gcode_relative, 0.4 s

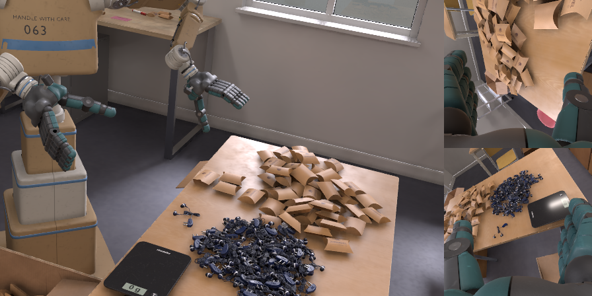R 648 3 338, 53 69 -49, 54 -72 -44, 156, tips 0 -95 181, 43 92 184, 14 92 184, -14 92 184, -43 92 184. L 310 587 216, 52 53 -66, -47 -47 -75, 156, tips 0 96 180, 43 -93 184, 14 -93 184, -14 -93 184, -43 -93 184. Camera 1932 -291 948, -79 44 -43, 43 90 12

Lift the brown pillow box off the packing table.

T1 G91 G1 X3.5 Y-5.9 Z-15.6 A11.0 B0.1 C2.7 S130.2
T1 M100 (thumb) 0.0 13.7 -0.2
T1 M100 (index) 0.0 -15.2 0.3
T1 M100 (middle) 0.0 -15.2 0.3
T1 M100 (ring) 0.0 -15.2 0.3
T1 M100 (little) 0.0 -15.2 0.3
T2 G91 G1 X11.7 Y-35.0 Z-22.7 A2.1 B-2.3 C-3.4 S129.8
T2 M100 (thumb) 0.0 -13.7 -0.1
T2 M100 (index) 0.0 15.7 0.4
T2 M100 (middle) 0.0 15.7 0.4
T2 M100 (ring) 0.0 15.7 0.4
T2 M100 (little) 0.0 15.7 0.4
